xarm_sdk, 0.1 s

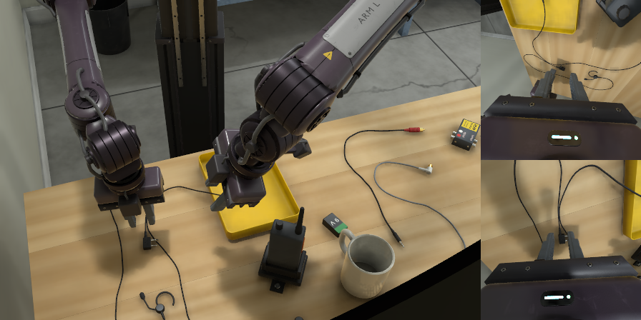R 408 -89 854, -5 8 -100, -7 99 9, 24. L 449 50 975, -22 -37 -90, 94 17 -30, 33. Base. Camera 992 48 1668, -66 5 -75, 6 100 2
right.set_servo_cartesian([407.9, -88.6, 854.2, 175.1, -2.8, -175.8])
right.set_gripper_position(186)
left.set_servo_cartesian([449.1, 49.8, 974.6, -161.7, 17.8, 105.8])
left.set_gripper_position(256)
base.move(0.0, 0.0, 0.0)

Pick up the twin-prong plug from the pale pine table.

right.set_servo_cartesian([407.9, -88.4, 833.5, 174.9, -2.7, -175.7])
right.set_gripper_position(109)
left.set_servo_cartesian([449.2, 49.9, 974.5, -161.7, 17.8, 105.8])
